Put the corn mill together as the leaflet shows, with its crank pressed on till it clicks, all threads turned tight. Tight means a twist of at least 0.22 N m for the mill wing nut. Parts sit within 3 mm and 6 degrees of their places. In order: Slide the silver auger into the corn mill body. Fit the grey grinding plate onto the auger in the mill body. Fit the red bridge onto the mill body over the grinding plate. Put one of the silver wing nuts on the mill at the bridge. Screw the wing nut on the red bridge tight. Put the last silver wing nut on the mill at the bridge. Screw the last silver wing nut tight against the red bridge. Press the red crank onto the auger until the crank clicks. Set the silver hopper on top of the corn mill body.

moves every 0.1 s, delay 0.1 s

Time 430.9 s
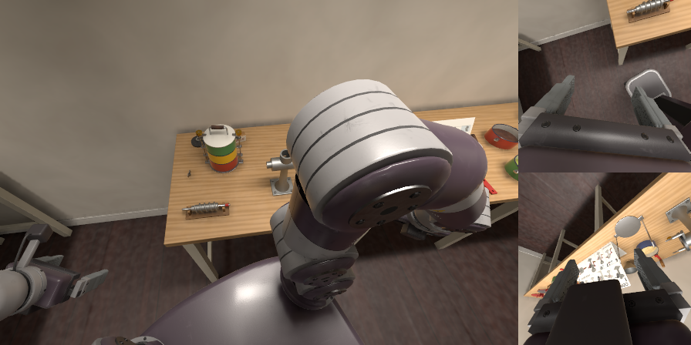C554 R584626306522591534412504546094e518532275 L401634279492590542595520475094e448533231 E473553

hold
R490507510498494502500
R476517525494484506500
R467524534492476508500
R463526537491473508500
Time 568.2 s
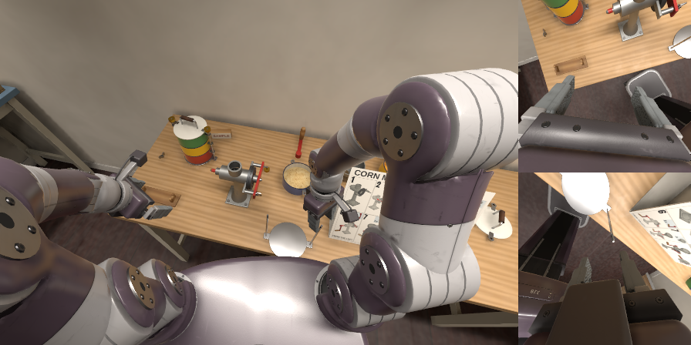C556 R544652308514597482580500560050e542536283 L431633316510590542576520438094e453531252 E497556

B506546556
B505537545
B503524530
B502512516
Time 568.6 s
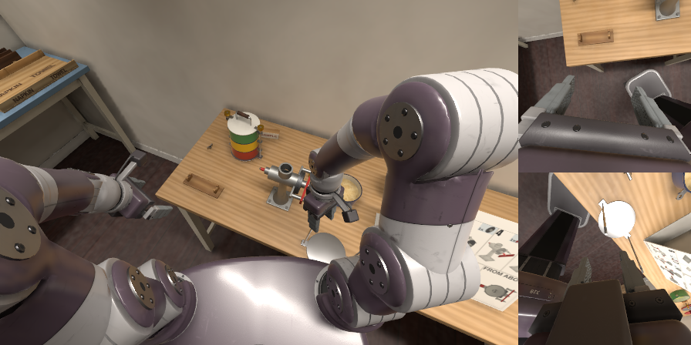C556 R545651308514597482580500560050e542536284 L432633316511590542576520438094e455531252 E497556

B504504508
B511502512
B523505523
B535509535
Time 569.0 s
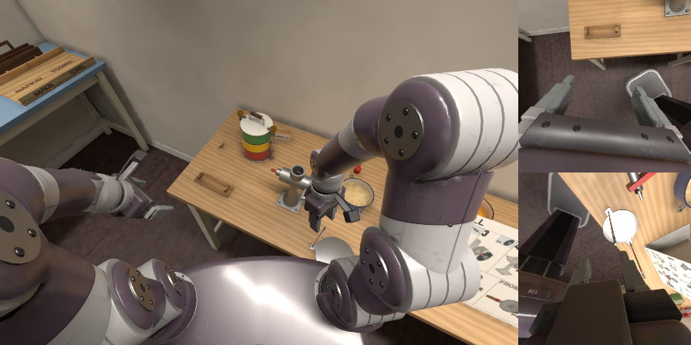C556 R544651309513598483580500560050e539536289 L431632317510590542576521438094e451531257 E497556

B545513546
B553515554
B558516560
B562518565
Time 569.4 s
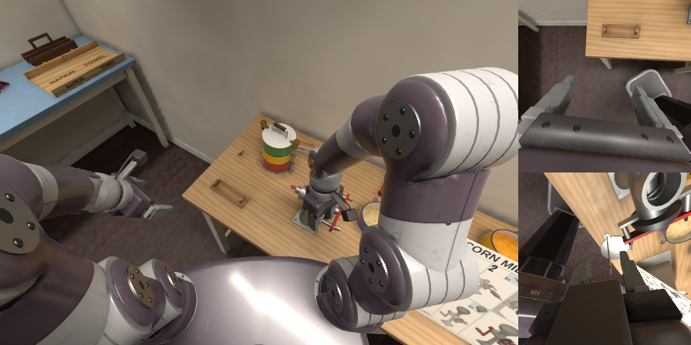C556 R544652309514597482580500560050e540536288 L431633317510590542576520438094e452531255 E497556

B564519567
B563518565
B559517562
B554516557
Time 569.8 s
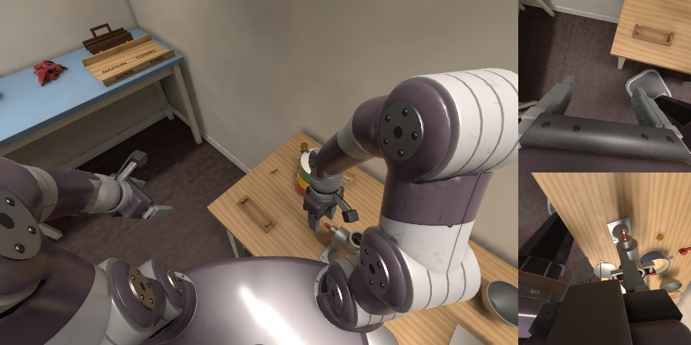C556 R544651308513597482580500560050e539536288 L431633316510590542576520438094e452531255 E497556

B547513549
B538510540
B528507529
B516504516
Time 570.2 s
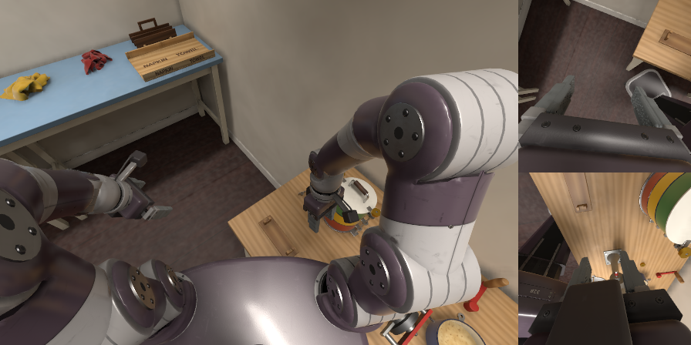C557 R544651307514597482580500560050e542536282 L431633315510590542576520438094e454531251 E497556

hold
hold
hold
hold
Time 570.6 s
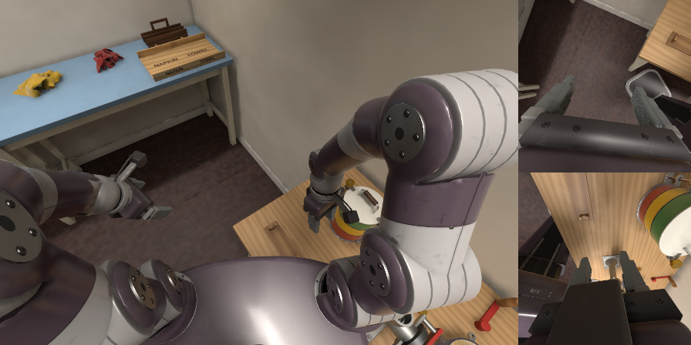C556 R544651308514597482580500560050e542536283 L431633316510590542576520438094e454531252 E497556

hold
hold
hold
hold
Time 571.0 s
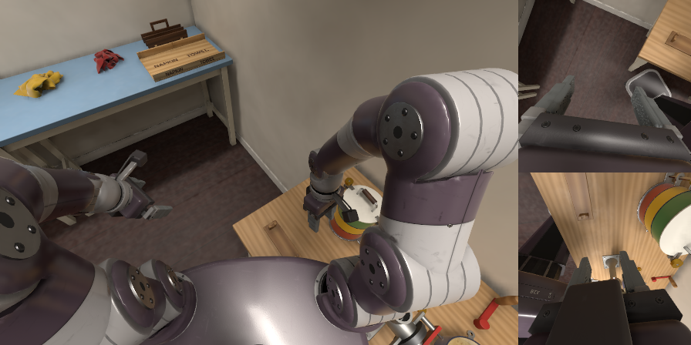C556 R544651308514597482580500560050e541536284 L431633316510590542576520438094e453531253 E497556

hold
R501507507501513499500
R501516517502526497500
R501520522503532496500
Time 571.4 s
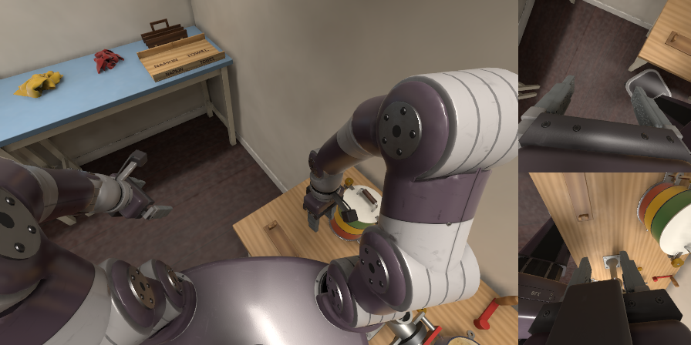C556 R544654311512597481587499550050e541538291 L431633317510590542576520438094e453531254 E497556

R501519523503532496500
R501519522504532496500
R501519521504532496500
R501519520505532496500
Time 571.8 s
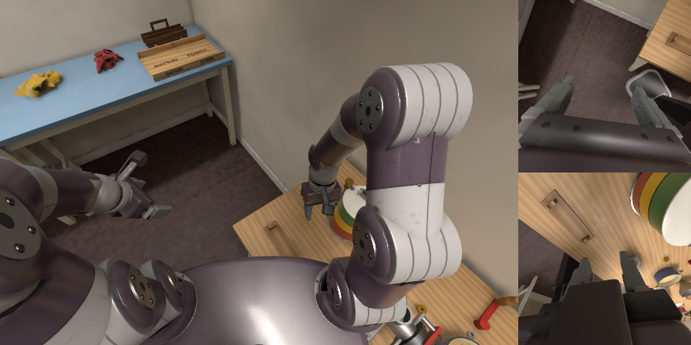C556 R545661319509598480599493510050e541543299 L431633316510590542576520438094e453531253 E497556

R501519521505532497500
R501519522505531497500
R502520523505532496500
R502520523505532497500
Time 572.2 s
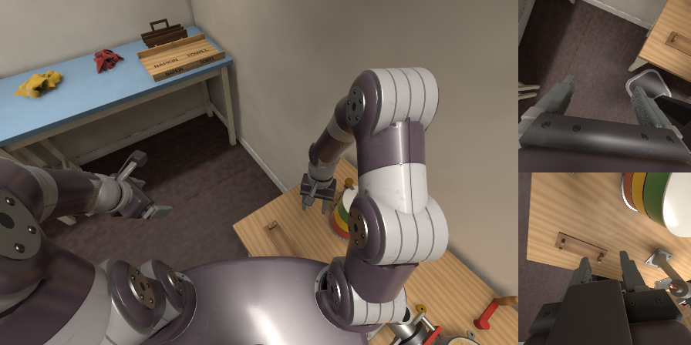C556 R545670328505598482592488463050e543551309 L431633316510590542576520438094e453531253 E497556

R501519522506531497500
R501519522506531497500
R501520523506532498500
R502520523506532498500
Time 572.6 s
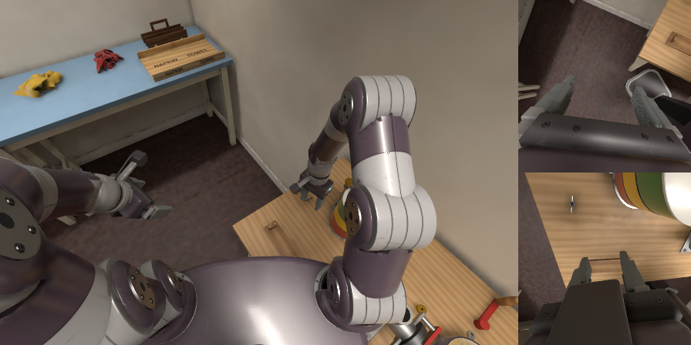C556 R546678338503599487565488425050e544558317 L431633316510590542576520438094e453531253 E497556

R502520523506531498500
R501519523506531499500
R501518522506531500500
R501517520506528500500
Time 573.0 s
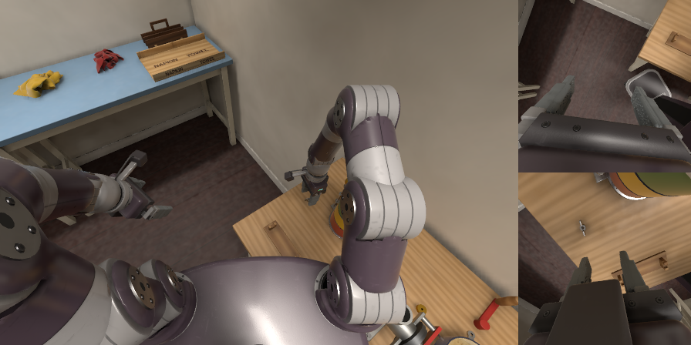C556 R546687348501600494523494403050e545567323 L431633316510590542576520438094e453531253 E497556

R501514517505523500500
R501507510503513500500
hold
hold
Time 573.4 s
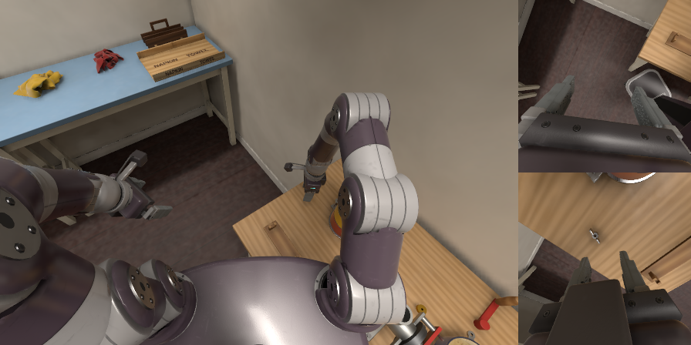C556 R547694355500600499490499401050e546573327 L431633316510590542576520438094e453531253 E497556

R500499499501500500500
hold
hold
R502501500500513500500
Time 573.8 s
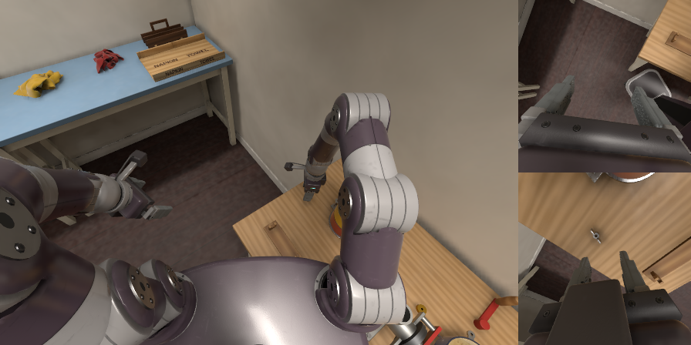C556 R547694356500600500489500401050e546573327 L431633316510590542576520438094e453531253 E497556

R505502501499526500500
R506503502499532499500
R506503502499532499500
R506502502500533500500
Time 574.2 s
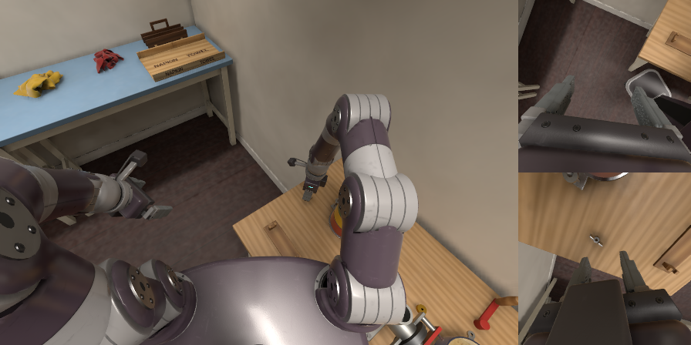C556 R549695357500600499460499409050e547574328 L431633316510590542576520438094e453531253 E497556

R506502502500533500500
R506503502500532499500
R506503502500531499500
R505502502501531499500
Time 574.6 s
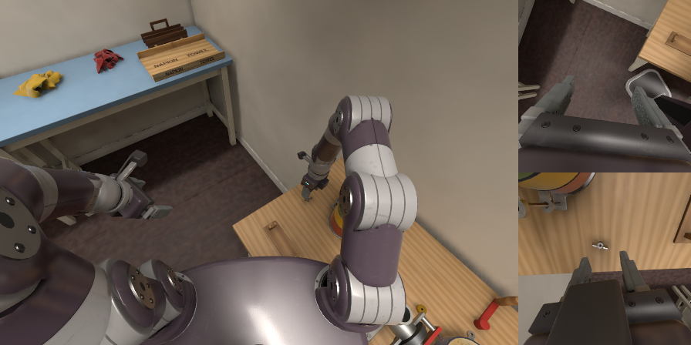C556 R551696358500600499422499438050e549576329 L431633316510590542576520438094e453531253 E497556

R505502502501528499500
R503501500501517500500
R501500499
hold
